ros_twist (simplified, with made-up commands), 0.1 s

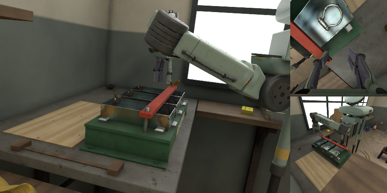R 593 -213 144, 0 0 -100, 76 -65 0, 57. Base. Camera 405 762 289, 25 -94 -23, -96 -28 9

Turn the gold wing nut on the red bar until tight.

twist: {linear: {x: -0.075, y: -0.083, z: -0.002}, angular: {x: -0.02, y: -0.05, z: 0.34}}
gripper: {position: 0.056}
cmd_vel: {linear: {x: 0.000, y: 0.000}, angular: {z: 0.00}}
